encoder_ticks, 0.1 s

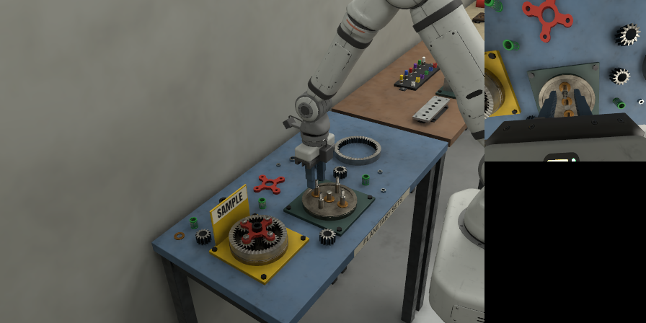R joints 12 30 121 0 30 5, 495 -92 70, -1 0 -100, -29 -96 0, 34. Torso joints 538. Base. Camera 143 881 814, 42 -73 -54, -89 -44 -11
2184,2386,3422,2046,2388,2103,34,538,0,0,2048

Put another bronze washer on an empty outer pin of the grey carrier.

2205,2355,3398,2047,2443,2092,34,538,0,0,2048
